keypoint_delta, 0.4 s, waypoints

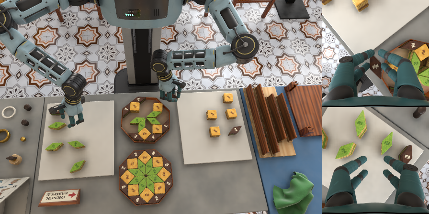R -333 970 369, -29 93 -24, -64 0 77, 36, tips 19 -26 131, 19 26 131, -19 26 131, -19 -26 131. L 111 958 483, 33 92 -21, -56 1 -83, 6, tips 19 13 128, 19 -9 127, -19 -20 131, -19 21 131. Base. Camera 1808, 5 91 41, 100 -6 0

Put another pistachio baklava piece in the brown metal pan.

R419505477493499505501499500t500500500i500500500m500500500r500500500 L433504502485500489487500476t500500500i500500500m500512495r500488496 B500500500
